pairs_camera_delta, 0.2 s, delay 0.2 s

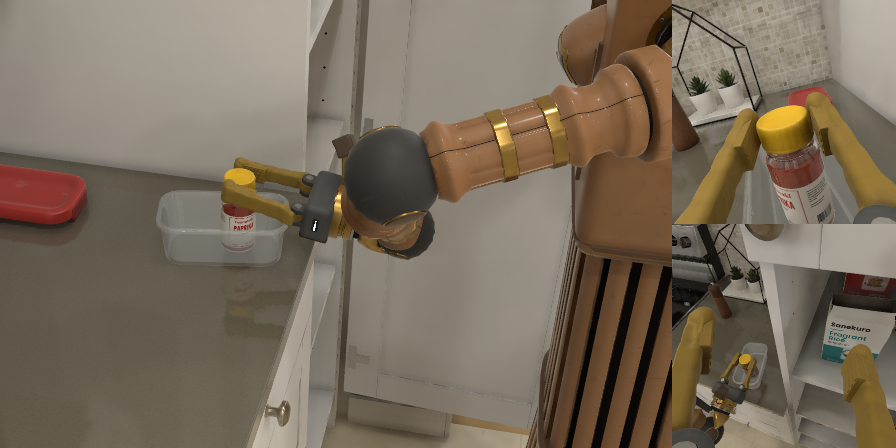R 81 -446 1320, -93 37 1, -10 -28 95, 100. L -117 -51 1367, -96 -28 4, 19 -56 81, 36. Camera 1768, 4 -82 -58

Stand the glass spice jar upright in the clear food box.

R: position x=+0 y=+0 z=+0 rotation rx=-0.1 ry=-0.1 rz=+0.0 | L: position x=+0 y=+5 z=+4 rotation rx=+0.0 ry=+0.1 rz=-0.1 grip=-34
